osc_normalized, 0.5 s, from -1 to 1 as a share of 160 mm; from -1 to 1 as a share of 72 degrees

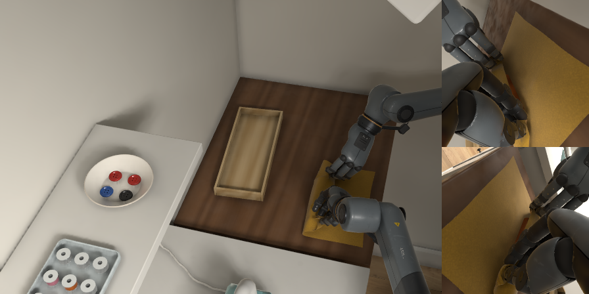R 423 -166 31, 51 -1 -86, 1 100 0, 0, tips 17 42 122, 24 57 125, 6 57 124, -14 58 122. L 428 -5 31, 52 -2 -86, 2 100 -1, 0, tips 16 -40 122, 24 -54 125, 6 -56 125, -14 -59 122. Base. Camera 289 951 1275, 27 -65 -71, -95 -31 -8

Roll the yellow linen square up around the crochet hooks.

[-0.126, -0.012, 0.160, 0.004, 0.074, 0.004, 0.27, -0.001, -0.062, 0.006, -0.001, 0.043, -0.002, 0.000, 0.042, -0.002, -0.005, 0.034, -0.008, -0.128, 0.017, 0.153, 0.003, 0.071, 0.003, 0.28, -0.003, 0.066, 0.006, 0.004, -0.051, -0.002, 0.000, -0.037, -0.008, -0.004, -0.033, -0.010, 0.000, 0.000, 0.000]
